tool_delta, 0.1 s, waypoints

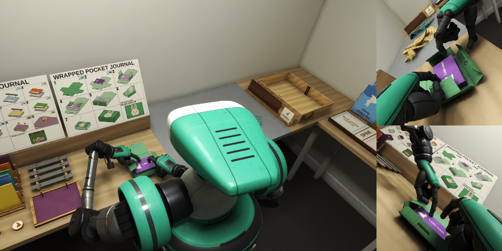R -64 1027 814, -47 81 35, -63 -59 50, 42, tips 15 8 117, 15 86 118, 6 44 74, -10 41 66, -21 39 60. L -198 1047 839, 9 99 8, -80 12 -59, 0, tips 33 -78 94, 29 -110 121, 5 -40 64, -10 -38 59, -22 -38 54. Base. Camera 1066, 7 67 74, 100 -10 0

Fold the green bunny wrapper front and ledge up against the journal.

R495506512500499501500t500500500i500500500m500500501l500499501 L502504509496500500500t500500500i499514504m500500500r500500500l500500500 B500500500
